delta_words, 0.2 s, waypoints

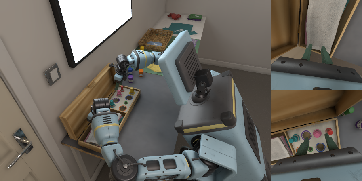R -133 783 987, -20 98 6, 35 1 94, 54. L -217 783 607, -23 97 9, 91 25 -33, 31. Base. Camera 899, -1 64 77, 100 2 0

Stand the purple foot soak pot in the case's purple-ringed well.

R right 20 down 1 away 50 tipaway 0 open 2 B500500500
